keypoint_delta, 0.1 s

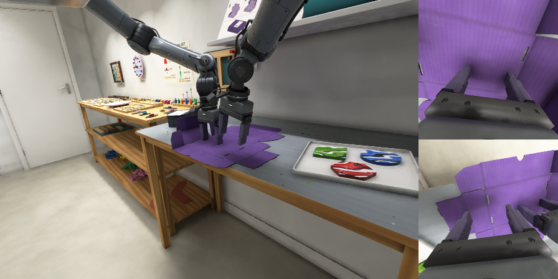R 55 210 666, -16 97 19, -63 -24 73, 76. L -14 268 821, 0 100 0, -65 0 76, 76. Base. Camera 1083, -3 31 95, 100 9 0

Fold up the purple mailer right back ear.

R544503519511497490510509491 L498510500504500496498499503 B500500500
